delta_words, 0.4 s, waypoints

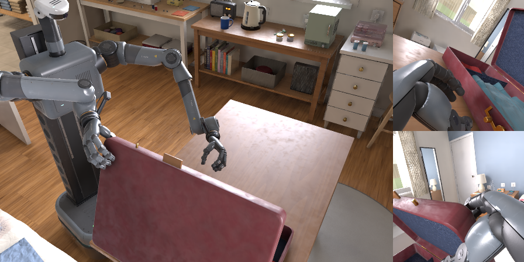R -261 673 750, 71 59 -38, -23 -32 -92, 66, tips 17 5 124, 27 88 124, 6 88 124, -16 89 121. L 38 971 1011, -50 35 -80, -83 9 55, 36, tips 17 -21 123, 26 -73 124, 6 -73 124, -15 -73 121. Base. Camera 1054, -1 62 79, 100 2 0

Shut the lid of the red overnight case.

R right 27 down 28 away 43 tipnear 7 tipleft 5 close 1t500500500i500498500m500500500r500500500 L right 0 close 1t500500500i500500500m500500500r500500500 B500500500
